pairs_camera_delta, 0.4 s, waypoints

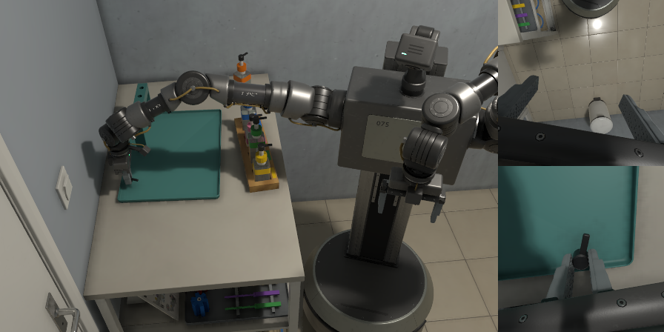R -407 40 1744, 3 71 71, 11 70 -71, 20. L 375 109 1226, 4 71 71, 96 17 -22, 110. Base. Camera 1289, -4 -71 -71

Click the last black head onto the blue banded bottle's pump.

R: position x=+108 y=-30 z=-84 rotation rx=-0.7 ry=-10.9 rz=-11.0 grip=-20 | L: position x=+1 y=+0 z=+0 rotation rx=+0.0 ry=+0.0 rz=+0.0 | base forward=+0 left=+0 turn_left=+0.0
